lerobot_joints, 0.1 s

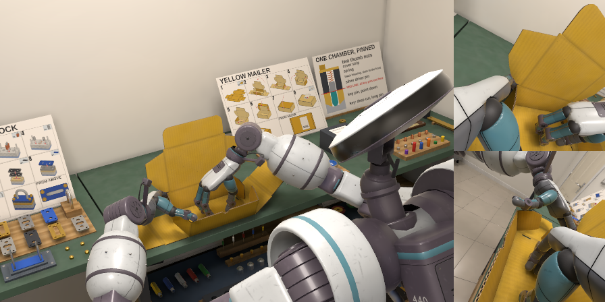R joints 87 18 -44 89 71 -85 -28, 772 56 903, 0 0 -100, 19 98 0, 39, tips 20 28 153, 29 86 154, 6 88 154. L joints 66 46 -28 100 88 -54 50, 781 161 942, -13 -89 -44, -98 4 20, 119, tips 21 44 130, 28 -162 128, 6 -162 131. Torso joints 379. Base. Camera -561 690 1849, 80 -40 -45, -47 -88 -5
{"right_j1.pos": 86.9, "right_j2.pos": 18.2, "right_j3.pos": -44.0, "right_j4.pos": 88.7, "right_j5.pos": 70.6, "right_j6.pos": -85.2, "right_j7.pos": -28.2, "right_grip.pos": 32, "right_thumb_x.pos": 20.0, "right_thumb_y.pos": 27.7, "right_thumb_z.pos": 152.8, "right_index_x.pos": 29.3, "right_index_y.pos": 85.7, "right_index_z.pos": 153.9, "right_middle_x.pos": 6.2, "right_middle_y.pos": 87.8, "right_middle_z.pos": 153.9, "left_j1.pos": 66.2, "left_j2.pos": 46.3, "left_j3.pos": -28.0, "left_j4.pos": 100.1, "left_j5.pos": 88.1, "left_j6.pos": -54.3, "left_j7.pos": 49.6, "left_grip.pos": 100, "left_thumb_x.pos": 21.4, "left_thumb_y.pos": 44.5, "left_thumb_z.pos": 130.1, "left_index_x.pos": 28.0, "left_index_y.pos": -162.3, "left_index_z.pos": 127.9, "left_middle_x.pos": 6.1, "left_middle_y.pos": -161.7, "left_middle_z.pos": 130.7, "t1.pos": 379.4, "forward.pos": 0.0, "left.pos": 0.0, "turn_left.pos": 0.0}

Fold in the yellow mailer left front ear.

{"right_j1.pos": 86.0, "right_j2.pos": 18.3, "right_j3.pos": -43.9, "right_j4.pos": 88.7, "right_j5.pos": 70.6, "right_j6.pos": -84.4, "right_j7.pos": -28.8, "right_grip.pos": 32, "right_thumb_x.pos": 21.3, "right_thumb_y.pos": 29.7, "right_thumb_z.pos": 153.0, "right_index_x.pos": 29.5, "right_index_y.pos": 87.1, "right_index_z.pos": 154.2, "right_middle_x.pos": 6.2, "right_middle_y.pos": 87.9, "right_middle_z.pos": 153.9, "left_j1.pos": 65.2, "left_j2.pos": 45.4, "left_j3.pos": -26.5, "left_j4.pos": 97.6, "left_j5.pos": 92.9, "left_j6.pos": -54.8, "left_j7.pos": 38.6, "left_grip.pos": 100, "left_thumb_x.pos": 21.2, "left_thumb_y.pos": 44.9, "left_thumb_z.pos": 130.2, "left_index_x.pos": 32.0, "left_index_y.pos": -161.3, "left_index_z.pos": 128.9, "left_middle_x.pos": 6.1, "left_middle_y.pos": -159.7, "left_middle_z.pos": 131.7, "t1.pos": 379.1, "forward.pos": -0.1, "left.pos": 0.0, "turn_left.pos": 0.0}
